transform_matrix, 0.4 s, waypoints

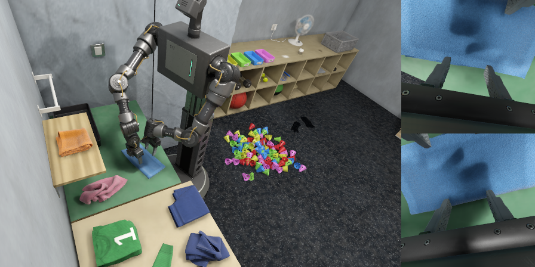R 432 -11 818, -13 1 -99, 6 100 0, 64. L 329 -6 818, 14 -1 -99, -6 -100 0, 62. Base. Camera 1062 803 2058, -61 -39 -69, -64 75 15
right matrix: -0.989 0.058 -0.135 0.432 0.057 0.998 0.012 -0.011 0.135 0.005 -0.991 0.818; gripper: 0.064
left matrix: 0.988 -0.058 0.140 0.329 -0.057 -0.998 -0.006 -0.006 0.140 -0.002 -0.990 0.818; gripper: 0.062
base: 0.000 0.000 0.000

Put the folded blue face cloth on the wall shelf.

right matrix: -0.989 0.054 -0.136 0.431 0.053 0.999 0.010 -0.011 0.136 0.003 -0.991 0.782
left matrix: 0.988 -0.059 0.139 0.329 -0.058 -0.998 -0.009 -0.006 0.140 0.000 -0.990 0.781; gripper: 0.065
